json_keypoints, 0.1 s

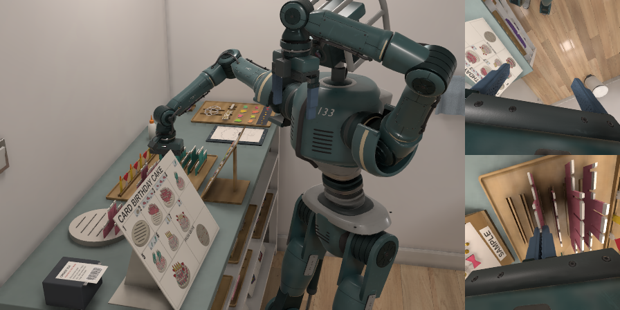R 290 -547 81, 0 0 -100, 69 -72 0, 2. L 314 161 540, 0 0 -100, 0 100 0, 110. Base. Camera 1125 1148 1001, -50 -76 -42, -84 55 -1
{"right": {"points": [290.7, -547.1, 200.6, 282.6, -539.0, 80.6, 297.7, -554.8, 80.5]}, "left": {"points": [313.8, 161.2, 660.0, 313.8, 226.0, 539.9, 313.9, 96.0, 540.1]}, "base": [0.0, 0.0, 0.000]}

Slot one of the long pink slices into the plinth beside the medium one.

{"right": {"points": [290.7, -547.1, 213.1, 283.2, -539.6, 93.1, 297.1, -554.1, 93.0]}, "left": {"points": [313.8, 161.2, 659.7, 313.8, 226.0, 539.7, 313.9, 96.0, 539.8]}, "base": [-0.1, 0.0, 0.000]}
